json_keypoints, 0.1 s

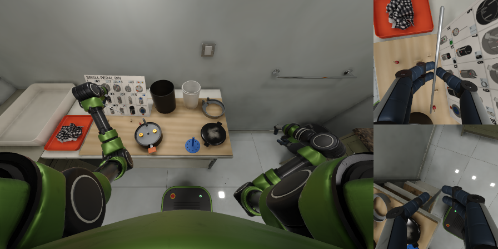R 404 -498 1037, 31 -15 -94, -87 -45 -22, 24, tips 0 -21 145, 12 20 146, -12 20 146. L 621 521 1054, 17 43 -89, 96 -28 4, 0, tips 0 8 144, 12 -9 146, -12 -9 146. Base. Head 0 58. Camera 102 0 1643, 53 0 -85, 0 -100 0
{"right": {"points": [365.8, -479.9, 1149.4, 422.6, -487.8, 1041.7, 384.5, -507.5, 1032.1], "thumb": [0.0, -21.0, 145.2], "index": [11.5, 20.0, 146.3], "middle": [-11.5, 20.1, 146.2]}, "left": {"points": [601.0, 469.0, 1161.0, 630.5, 517.8, 1054.9, 611.3, 523.3, 1054.0], "thumb": [0.0, 7.8, 144.2], "index": [11.5, -8.6, 146.5], "middle": [-11.5, -8.8, 146.4]}, "base": [0.0, 0.0, 0.000], "head": [0.000, 1.012]}

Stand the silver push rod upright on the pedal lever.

{"right": {"points": [365.7, -479.8, 1149.4, 422.9, -487.6, 1041.9, 384.2, -507.6, 1032.0], "thumb": [0.0, -21.2, 145.0], "index": [11.5, 20.4, 146.2], "middle": [-11.5, 19.9, 146.2]}, "left": {"points": [582.8, 436.8, 1212.0, 626.1, 504.2, 1122.1, 607.8, 512.3, 1121.5], "thumb": [0.0, -10.8, 133.8], "index": [11.5, 8.3, 138.5], "middle": [-11.5, 8.1, 138.4]}}
